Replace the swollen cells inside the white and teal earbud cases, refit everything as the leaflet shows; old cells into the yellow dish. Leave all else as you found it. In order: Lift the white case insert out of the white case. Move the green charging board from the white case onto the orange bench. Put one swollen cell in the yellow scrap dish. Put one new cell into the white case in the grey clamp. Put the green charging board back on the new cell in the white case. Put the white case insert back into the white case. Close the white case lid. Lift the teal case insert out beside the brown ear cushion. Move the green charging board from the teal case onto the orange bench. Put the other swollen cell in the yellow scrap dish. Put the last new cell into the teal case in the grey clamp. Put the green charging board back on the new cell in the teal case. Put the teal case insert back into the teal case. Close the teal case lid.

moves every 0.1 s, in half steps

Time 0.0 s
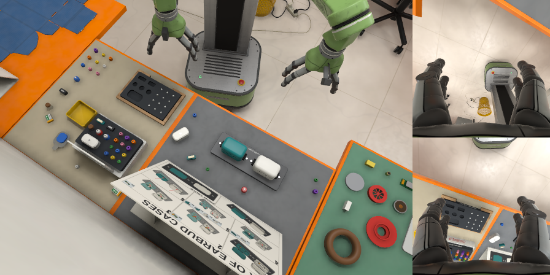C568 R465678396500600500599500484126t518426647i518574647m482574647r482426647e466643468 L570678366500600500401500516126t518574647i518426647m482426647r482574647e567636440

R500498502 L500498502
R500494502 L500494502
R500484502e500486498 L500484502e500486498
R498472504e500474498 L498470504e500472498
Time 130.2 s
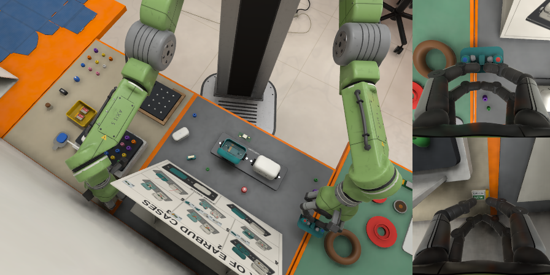C568 R418706283487598484580500440014t518485646i518516646m482508646r482496647e458631362 L568696267483595474415500553004t519510631i518490631m482494630r482506630e582629361

Rt500506498i500490496m500488494r500514493 Li503505497
Rt500507497i500489495m500486493r500515492 Li503506496
Rt500508497i500488495m500485493r500516492 Li503506496
Rt500509496i500487494m500484492r500517490 Li503506497
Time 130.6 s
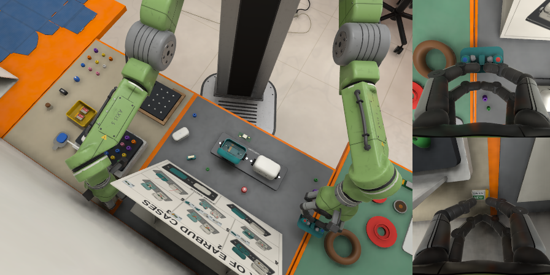C568 R418706283487598484580500440014t518485646i518515646m482508646r482497647e458632363 L568696267483595474415500553004t519510631i518490631m482494630r482506630e582629361

R500488502t501510496i500486494m500483492r500518490 Li503505497
R500478504 Li503505497
R500464504 Li503506497
R500450506 Li503506497
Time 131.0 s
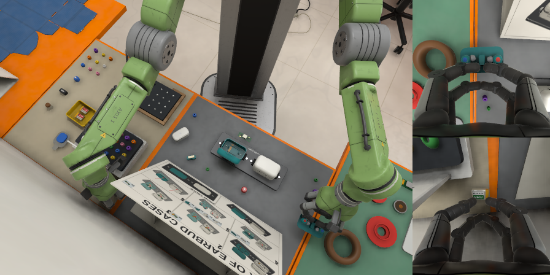C568 R418702283487598484580500440014t519485646i518515646m482508646r482497647e459632363 L568696267483595474415500553004t519510631i518490631m482494630r482506630e582629361

R500434506500500498500t500511495i500484493m500481490r500520489 Li503506497
R500428506502498498500t500514494i500480491m500478488r500523486 Li503506496
R498424504t500516493i500478489m500475486r500525484 Li503506496
R500426508504498498500i500477489r500526484 Li503506497
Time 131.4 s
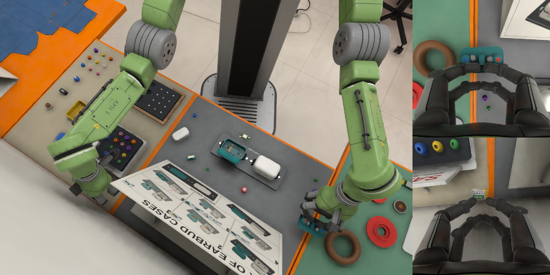C568 R417688284488598484581500441014t519485646i518515646m482507646r482497646e458632364 L568696267483595474415500553004t519510631i518490631m482494630r482506630e582629361

R504432518504494498500t500517492i500476488m500473485r500527483 Li503506497
R511440530504488498500t500518491i500475487m500472484r500528482 Li503505497
R521462552504472498500t500519491i500473486m500471483r500529481 Li503506497
R530482569502454500500m500470482r500530480 Li503506497
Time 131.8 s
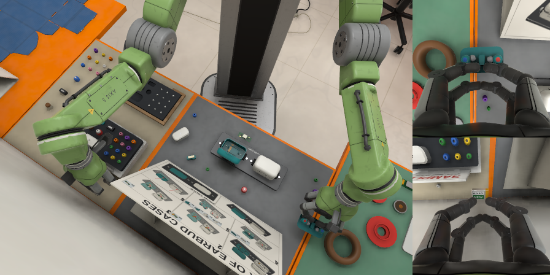C568 R419676290491598484586500450014t519485646i518515646m482507646r482497646e459634367 L568696267483595474415500553004t519510631i518490631m482494630r482506630e582629361

R538496583502446500500t500520490i500471485m500469481r500532479 Li503506496
R540502589504444500500t500521489i500470484m500468480r500532478 Li503506496
R548506587504442498500t500522489i500469483m500468479r500533477 Li503506497
R558508579504440498500t500523488i500468482m500467478r500534475 Li503506497
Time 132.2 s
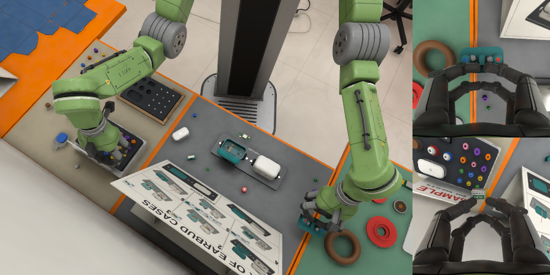C568 R428676308498598482599500488014t519485646i518515646m482507646r482497646e464644381 L568696267483595474415500553004t519510631i518490631m482494630r482506630e582629361

R572510568504432500500e533528553 Li503506497
R583512558504424500500e537524547 Li503506496
R591512548502422500500 Li503506496
R597514538502424500500 Li503506497
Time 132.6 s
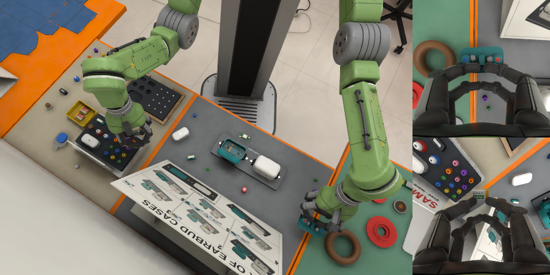C568 R443677319505599484594501534014t519485646i518515646m482507646r482497646e473649393 L568696267483595474415500553004t519510631i518490631m482494630r482506630e582629361

R601514534502424500500 Li503506497
R601512534502424500500 Li503506497
R603512534502424498500 Li503506497
R601514532502424498500 Li503506496
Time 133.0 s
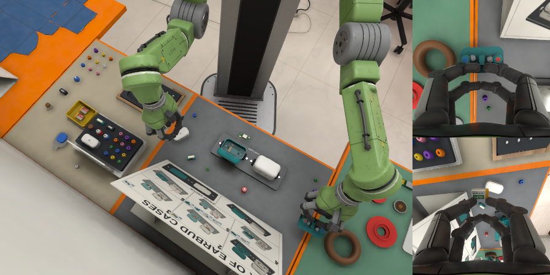C568 R467680327512599490556501583014t519485646i518515646m482507646r482497646e480649401 L568696267483595474415500553004t519510631i518490631m482494630r482506630e582629361

R601514526502426498500 Li503506496
R600512520500426500500 Li503506497
R594512514500420500500 Li503505497
R588512508500416498500 Li503505497
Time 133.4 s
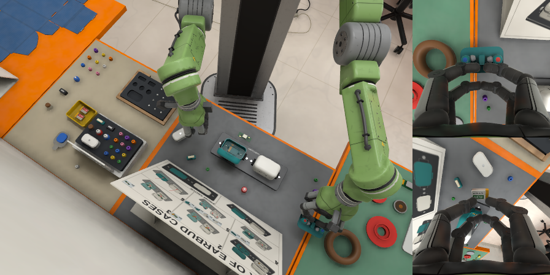C568 R488683332514599499502501600014t519485646i518515646m482507646r482497646e485647405 L568696267483595474415500553004t519510631i518490631m482494630r482506630e582629361

R586512502500414498500 Li503506497
R584510496500414498500 Li503506497
R582510494500416498500 Li503506497
R580514492500420500500 Li503506496
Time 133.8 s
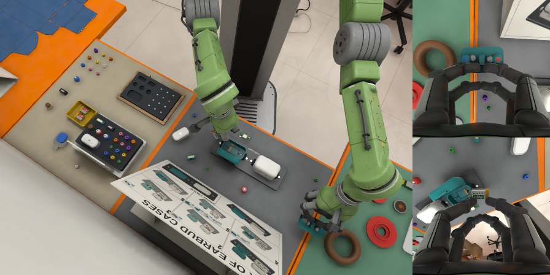C568 R507686331512599509442500581014t519485646i518515646m482507646r482497646e489644400 L568696267483595474415500553004t519510631i518490631m482494630r482506630e582629361

R564522490500436500500 Li503506496
R546530489498456498500 Li503506497
R528536487498474498500 Li503505497
R512534490498488498500 Li503505497
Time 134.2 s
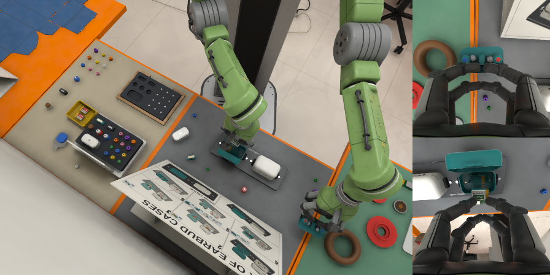C568 R518693329508599513416499555014t519485646i518515646m482507646r482497646e493644394 L568696267483595474415500553004t519510631i518490631m482494630r482506630e582629361

R504520494498496498500 Li503506497
Li503506497
Rt500521489i500470483m500469480r500532478 Li503506497
Rt500514494i500479490m500477488r500524486 Li503506496
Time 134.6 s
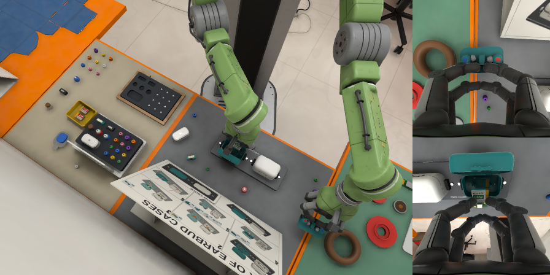C568 R518695327508599513415500553014t519485646i518515646m482507646r482497646e493645394 L568696267483595474415500553004t519510631i518490631m482494630r482506630e582629361

Rt500510496i500486494m500484492r500517491e500474498 Li503506496
Li503506497
R496504500502498500500 Li503505497
R490514494506496496500 Li503505497
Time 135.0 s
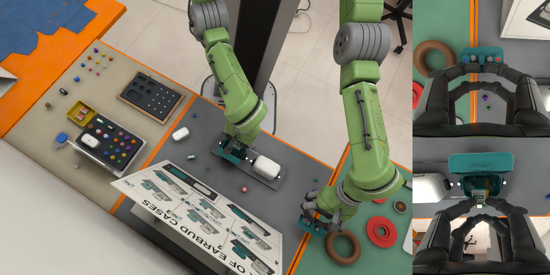C568 R518696327508599513415500553014t519485646i518515646m482508646r482497647e493644393 L568696267483595474415500553004t519510631i518490631m482494630r482506630e582629361

R488520492508496494500 Li503506497
R490524494506498496500 Li503506497
R494522498504500498500 Li503506497
R498518500 Li503506497
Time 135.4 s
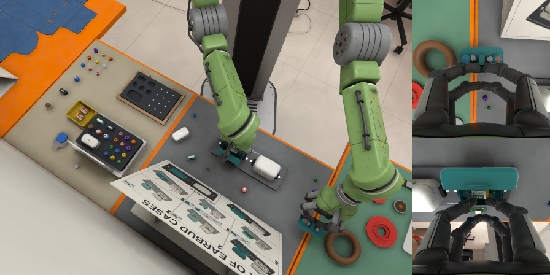C568 R516701326511598519414500551014t519485646i518515646m482508646r482497647e493644390 L568696267483595474415500553004t519510631i518490631m482494630r482506630e582629361

R500514502 Li503506496
R500510504 Li503506496
R500506504 Li503506497
Li503505497
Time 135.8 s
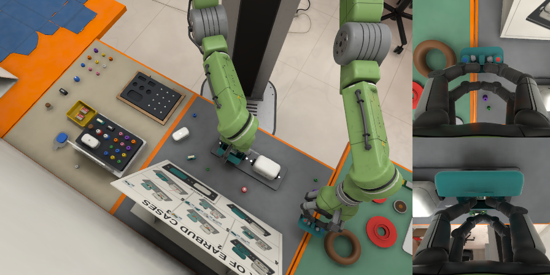C568 R516703326511598518414500551014t519485646i518515646m482508646r482497647e493645390 L568696267483595474415500553004t519510631i518490631m482494630r482506630e582629361

R500504506t500512495i500482492m500479489r500521488 Li503505497
Rt500515493i500479490m500476487r500525485 Li503506497
Rt500517491i500475487m500473484r500528482 Li503506497
Rt500520490i500472485m500470481r500531479 Li503506497
Rt500522488i500469482m500467478r500534476 Li503506496
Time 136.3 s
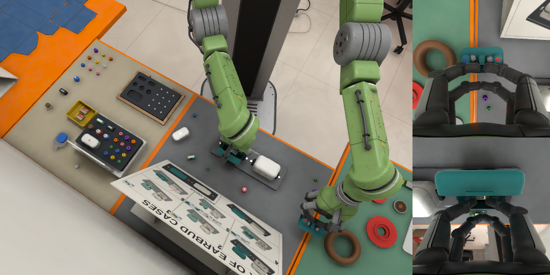C568 R516703326511598518414500551014t519485646i518515646m482507646r482497646e493645390 L568696267483595474415500553004t519510631i518490631m482494630r482506630e582629361

R500498502500500500500t500523488i500467481m500466477r500535475 Li503506496
Li503506497
Li503505497
Li503505497
Rt500522489i500469482m500468479r500532477 Li503506497
Rt500514494i500479490m500480489r500518488 Li503506497
